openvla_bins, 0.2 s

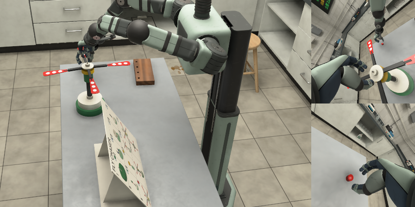R -402 -228 2289, -3 79 61, -94 -24 26, 38, tips 12 14 104, 20 65 105, 6 64 105, -8 33 55. L -309 -212 1858, -6 80 60, 66 48 -58, 34, tips 12 -16 105, 20 -62 106, 5 -63 105, -8 -34 55. Base. Camera 1292, 4 -79 -61

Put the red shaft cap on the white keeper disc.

128 128 128 128 128 128 121 128 128 128 128 128 128 128 128 128 128 128 128 138 144 102 129 117 120 109 128 128 128 128 128 128 128 128 128 128 128 128 128 128 128
